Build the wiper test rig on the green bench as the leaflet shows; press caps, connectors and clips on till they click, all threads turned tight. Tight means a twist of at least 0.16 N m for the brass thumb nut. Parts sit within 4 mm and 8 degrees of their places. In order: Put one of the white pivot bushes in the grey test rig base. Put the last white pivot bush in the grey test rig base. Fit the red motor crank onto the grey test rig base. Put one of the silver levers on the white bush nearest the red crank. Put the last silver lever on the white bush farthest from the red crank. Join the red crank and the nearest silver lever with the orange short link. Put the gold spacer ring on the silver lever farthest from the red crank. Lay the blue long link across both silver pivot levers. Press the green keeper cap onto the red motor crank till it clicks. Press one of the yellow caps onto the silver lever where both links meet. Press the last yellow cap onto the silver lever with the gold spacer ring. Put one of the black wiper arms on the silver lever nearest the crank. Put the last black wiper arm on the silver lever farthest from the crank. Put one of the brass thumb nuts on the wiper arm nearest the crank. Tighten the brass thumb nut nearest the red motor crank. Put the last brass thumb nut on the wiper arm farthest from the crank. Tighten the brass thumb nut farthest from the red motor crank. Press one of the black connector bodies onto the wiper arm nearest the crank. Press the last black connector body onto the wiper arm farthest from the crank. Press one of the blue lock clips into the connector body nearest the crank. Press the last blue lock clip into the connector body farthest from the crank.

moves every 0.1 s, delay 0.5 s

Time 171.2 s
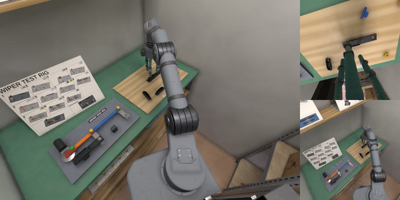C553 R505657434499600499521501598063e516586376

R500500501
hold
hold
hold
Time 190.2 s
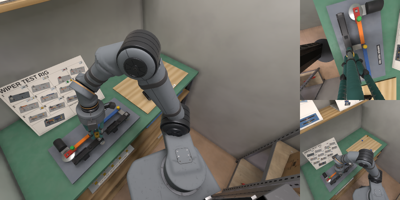C553 R437651313485598487403488521026e495545314

R498510499
R500509500
R501505500
R500502500
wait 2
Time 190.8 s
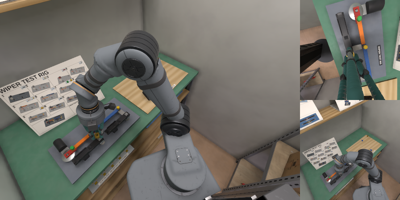C553 R436653313485598487403488521026e493545314

R500504500
R500507500
R500505500
R500501501500500500510
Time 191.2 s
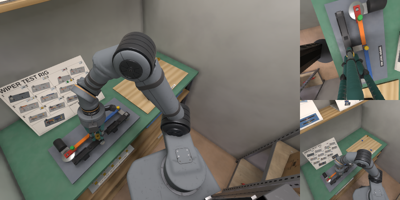C553 R436656313485598487403488521026e492546315

R500501501500500500509
hold
hold
hold
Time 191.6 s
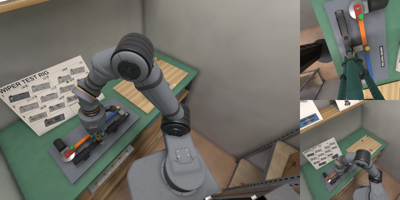C553 R436657313485598487403488521026e491547315

hold
R500491500
R500484500501497500500
R500484500504486499500
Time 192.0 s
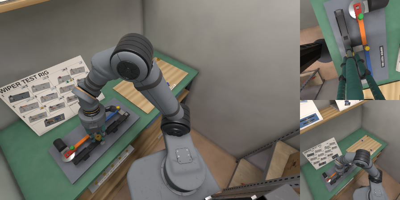C553 R436658313485598487403488521035e491547315

R500489500508473498500
R499494500510462497500
R499499499510457495504
R499501499508464495500
R499502499506475496500
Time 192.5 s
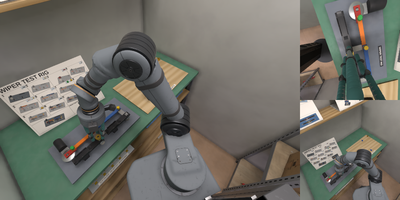C553 R436653313486598487402488516035e493545314

R500501500503486498500
hold
hold
hold
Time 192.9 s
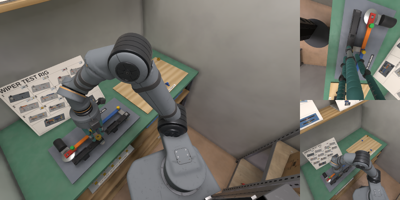C553 R436651313495600495406493466037e489546311

hold
hold
hold
R500507499
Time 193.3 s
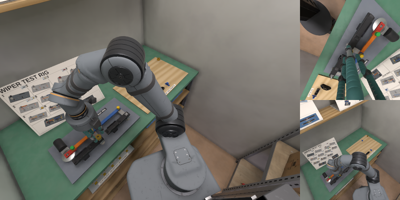C553 R436651313499600500417499444039e486546310

R500514499500501500500
R500515499
R500512500
R501507500
R501502500500500500500
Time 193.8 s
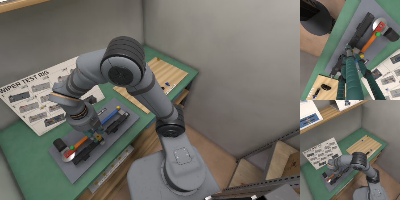C553 R436652313499600500417499445039e486546310

R500500500
R499500500500500500461
hold
hold
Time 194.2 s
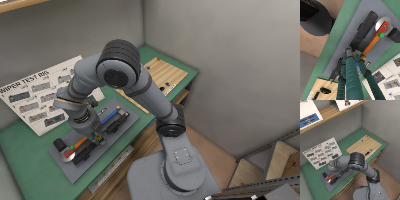C553 R436658312499600500416499445039e483548310

hold
hold
hold
hold
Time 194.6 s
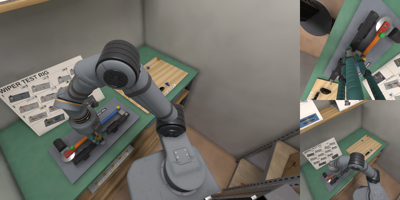C553 R436658312499600500416499445031e483548310

hold
hold
hold
hold
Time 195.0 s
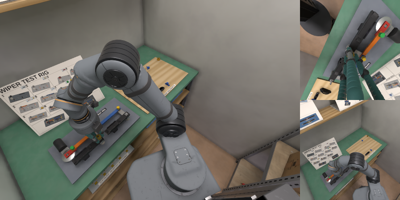C553 R436658312499600500416499445026e483548310

R500501500500502500500
R500501500500513500500
R500501500500526500500
R500501500500540500500e501503501
R500501500500551500500
R500501500500556500500
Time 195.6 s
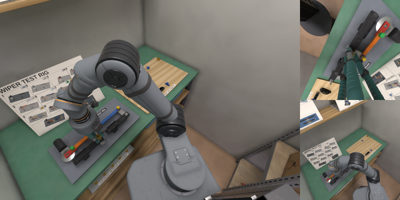C553 R436658312499600500416499445025e483548310

R500501500500557499500
R500501500500556500500
R500501499500556500500
R500501499500556500500
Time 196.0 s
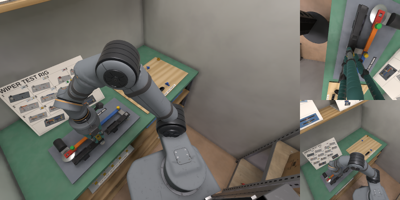C553 R436658312499600500401499489025e483549310

R500501499499556500500
R500501499499557500500
R500501499500557500500
R500501499499557500500
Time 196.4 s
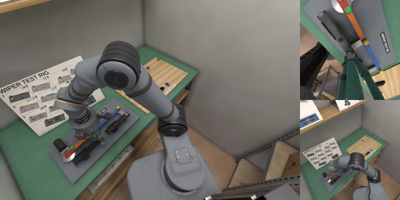C553 R436658312499600500427499568025e483549310

R500501499499557500500
R500501499500556500500
R500501499500556500500
R500500499499557500500
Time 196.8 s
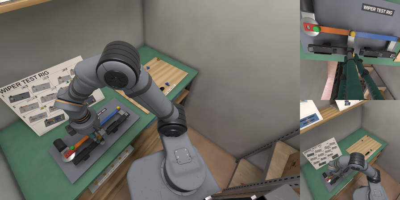C553 R436658312499600500493500600025e483549310

R500500499499557500500e501502501
R500500499500556500500
R499500499500556500500
R499500499499557500500
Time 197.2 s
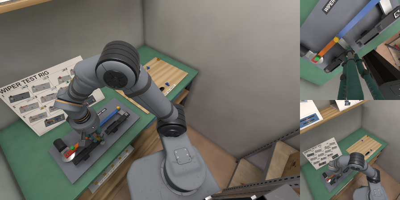C553 R436658312499600500578500563025e483549310

R499500499500557500500
R499500499500556500500
R499500499500555500500
R499500500500546500500
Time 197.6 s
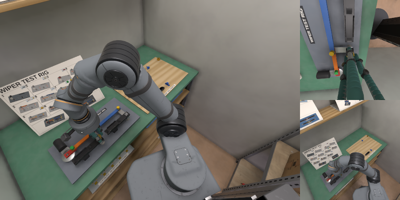C553 R436658312499600500598501482025e483548310

R499500500500533500500
R499500500500518500500
hold
hold
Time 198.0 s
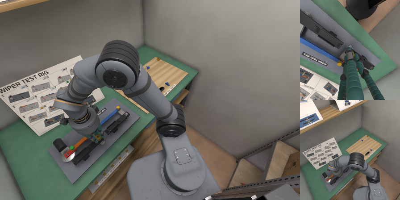C553 R436658312499600500560500420025e483548310

hold
hold
R499500500500500500510
hold
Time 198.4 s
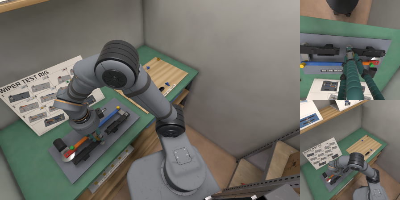C553 R436658312500600500512500401025e482548310

R500500500
hold
R501500500500498500500
R500500500500487500500e503502501
R500500500500474500500
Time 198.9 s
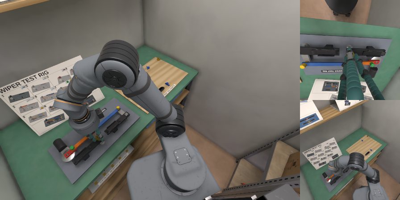C553 R436658312499600500511500401030e482548310

R501500500500460500500
R500500500500451500500
R499500500500446500500
R500500500499445500500
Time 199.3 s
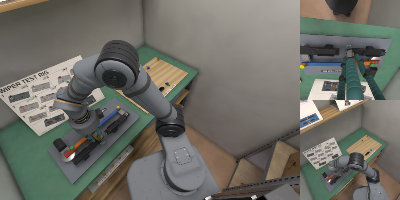C553 R436658312500600500512500401035e482548310

R500500500499445500500
R500500500500445500500
R500500500500444501500
R500500500500444500500
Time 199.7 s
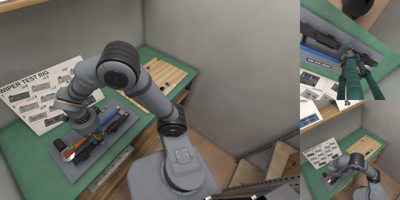C553 R436658312500600500571500429035e483549310

R501500501500445500500
R500500500500445500500
R500500500500445500500
R500500500500445500500
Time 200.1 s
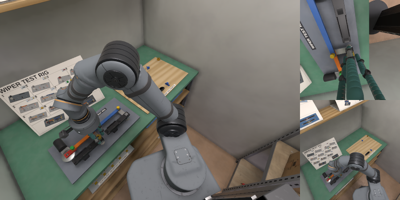C553 R436658312500600500600500495035e483549310

R500500500500446500500
R500500500500445500500
R500500500500444500500
R500500500500445500500
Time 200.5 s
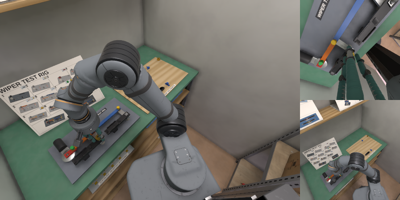C553 R436658312499600500562501578035e483548310

R500500500500445500500
R500500500500445500500
R500500500500444500500
R500500500500445500500
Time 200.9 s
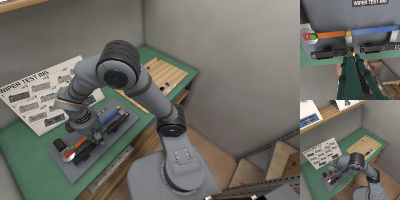C553 R436658312499600500494500600035e483548310

R500500500501446500500
R500500500501445500500
R500500500500444500500
R500500500500447500500
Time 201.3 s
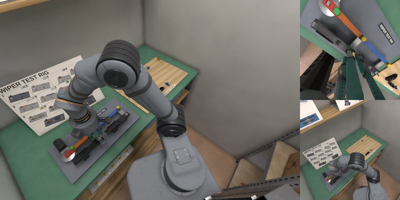C553 R436658312499600499416499554035e483548310

R500500500500455500500
R500500500500467500500
R499500500500482500500
R499500500500495500465
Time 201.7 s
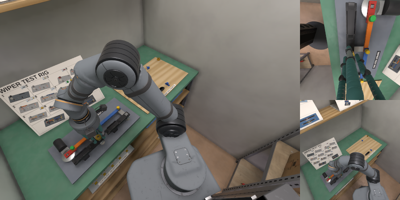C553 R436658312499600500404499474035e483548310

R500500500500500500500
hold
hold
hold
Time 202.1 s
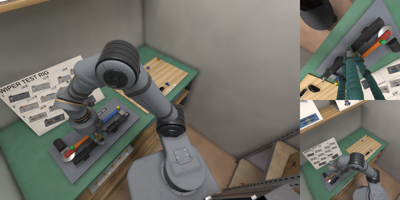C553 R436658312499600499433499426035e483548310

hold
hold
hold
R500500500500502500500
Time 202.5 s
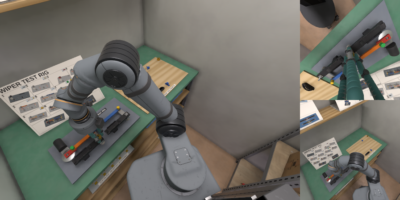C553 R436658312499600499437499422026e483548310

R500500500500513500500
R500500500500526500500
R500500500500539500500e502503501
R500500500500549500500
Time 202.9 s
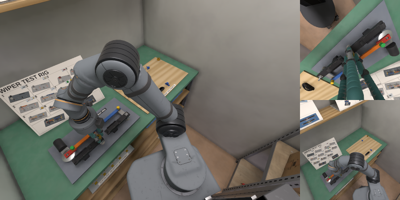C553 R436658312499600499437499423026e483548310

R500500500500554500500
R500500500500556500500
R500500500500555500500
R500500500500555499500
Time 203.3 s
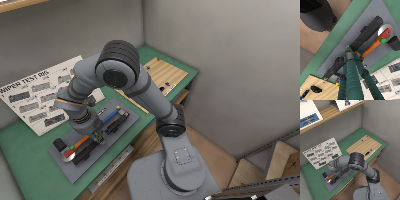C553 R436658312499600500418499443025e483549310

R500500499500555500500
R500500499500555500500
R500500499500555500500
R500500499500555500500
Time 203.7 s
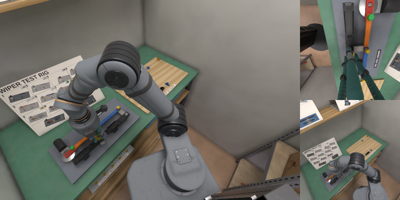C553 R436658312499600500402499521025e483549310

R500500499499556500500
R500500499499556500500
R500500499500555500500
R500500499499555500500
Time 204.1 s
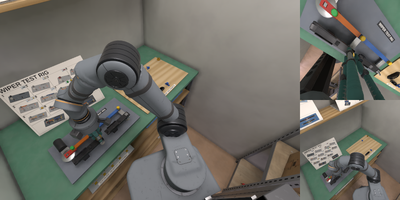C553 R436658312499600500441499581025e483549310

R500500499499555500500
R500500499500555500500
R500500499499556500500e501504502
R500500499499556500500
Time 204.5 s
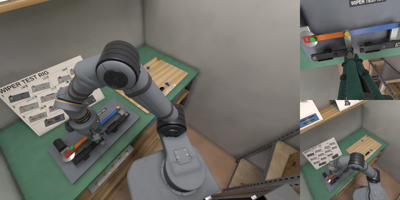C553 R436658312499600500531500595025e483548310

R499500499500555500500
R499500499500555500500
R499500499500555500500
R499500499500555500500
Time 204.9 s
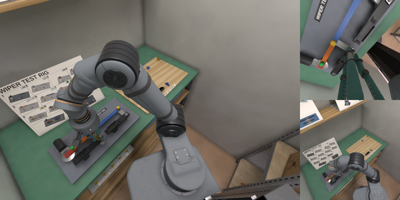C553 R436658312499600500591501541025e483549310

R499500499500556500500
R499500500500554500500
R499500500500544500500
R499500500500532500500
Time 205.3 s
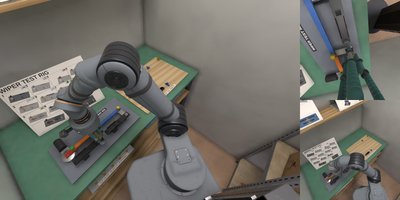C553 R436658312499600500595501469025e483549310

R499500500500518500500
R500500500500506500500
hold
hold
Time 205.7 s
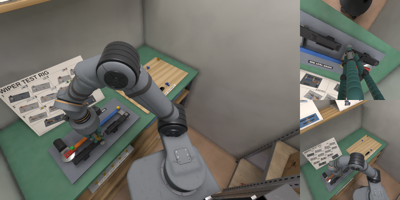C553 R436658312500600500534500406025e483549310

hold
R500500500500500500510
hold
hold
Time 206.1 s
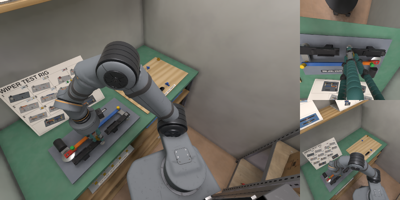C553 R436658312499600500512500401025e483549310

hold
R500500500500498500500
R500500500500488500500
R500500500500474500500
R500500500500460500500
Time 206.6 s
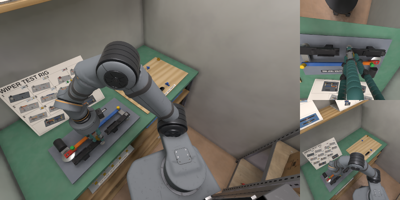C553 R436658312499600500512500401033e483549310

R500500500500450500500
R500500500500446500500
R500500500500445500500
R500500500500445500500
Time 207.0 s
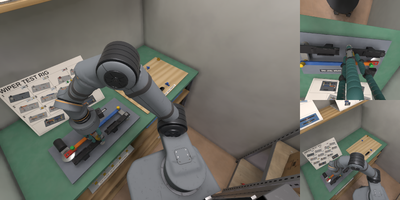C553 R436658312499600500525500403035e483549310

R500500500500445500500
R500500500499445500500
R500500500499445500500
R500500500500445500500
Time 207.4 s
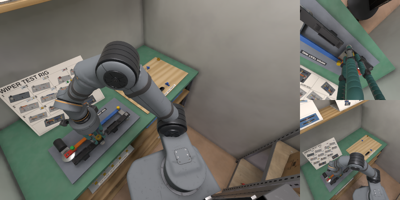C553 R436658312500600500578500438035e483549310

R500500500500445500500
R500500500500445500500
R500501500500445500500
R500501500500445500500
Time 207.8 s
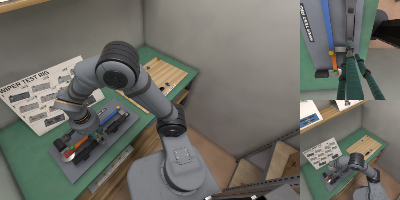C553 R436658312499600500599501517035e483549310

R500500500500445500500
R500500500500445500500
R500500500500445500500
R500500500500445500500
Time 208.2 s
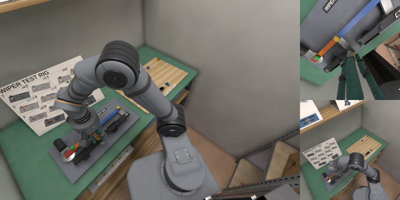C553 R436658312499600500554501584035e483549310

R500500500500445500500
R500500500500445500500
R500500500500445500500
R500500500500445500500
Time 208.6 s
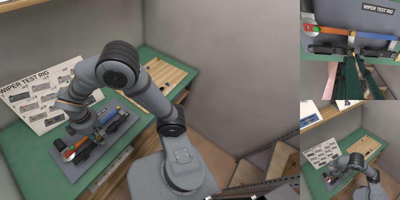C553 R436659312499600500463500593035e483549310

R500500500500445500500
R500500500500445500500
R500500500501447500500
R500500500501456500500
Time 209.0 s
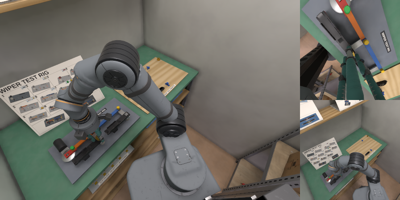C553 R436659312499600499411499545035e483548310

R500500500500467500500
R500500500500482500500e503503501
R500500500500494500465
hold
